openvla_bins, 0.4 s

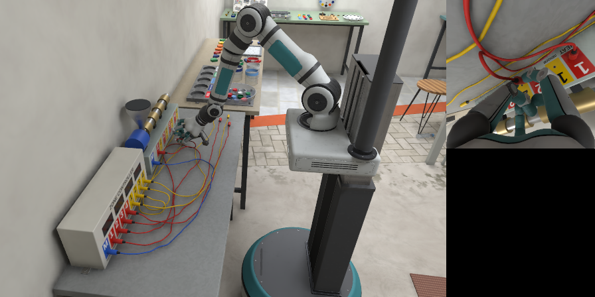R -201 -43 1535, -67 53 52, -72 -64 -26, 38, tips 0 28 100, 12 0 143, 16 22 107, -17 21 107, -13 -1 143. Base. Camera 872, 0 -83 -56

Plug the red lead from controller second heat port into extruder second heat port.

117 142 133 129 119 122 62 128 128 128 128 128 128 128 128 128 128 128 128 128 128 128 128 128 128
